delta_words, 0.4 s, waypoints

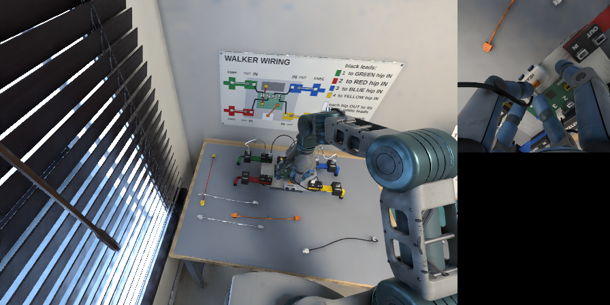R 248 677 477, 0 100 0, 15 0 99, 2, tips 0 -13 157, 53 0 167, 0 8 155, -28 0 161. Base. Camera 807, 0 75 66, 100 0 0

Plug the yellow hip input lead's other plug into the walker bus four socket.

R right 36 up 11 away 57 close 2t500522487i527500496m500470477r500500500 B500500500
